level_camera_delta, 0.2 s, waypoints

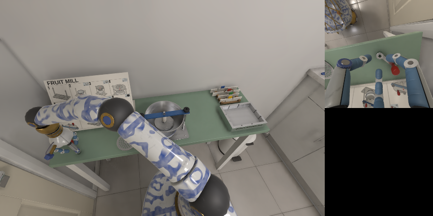R -435 662 300, 1 100 -1, -85 1 52, 39, tips 0 -28 146, 24 14 147, -24 14 147. Base. Head -11 50. Camera 1549, 0 77 64, 100 0 0

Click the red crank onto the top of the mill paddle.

R498512503500500500499i500500500m500500500 B500500500
